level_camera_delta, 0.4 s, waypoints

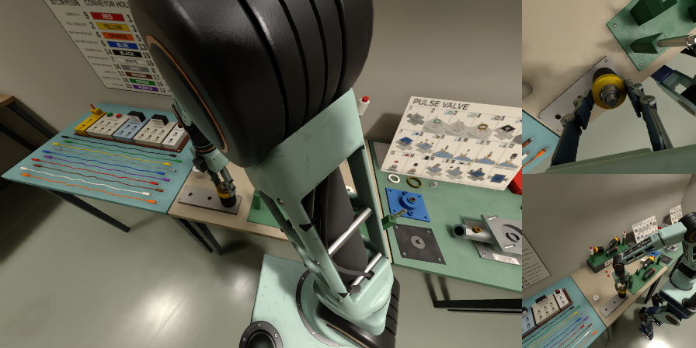R -129 523 332, 11 99 -8, 80 -13 -58, 58. Base. Camera 658, 0 80 59, 100 0 0

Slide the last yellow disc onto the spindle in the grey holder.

R501502500500500499516 B500500500
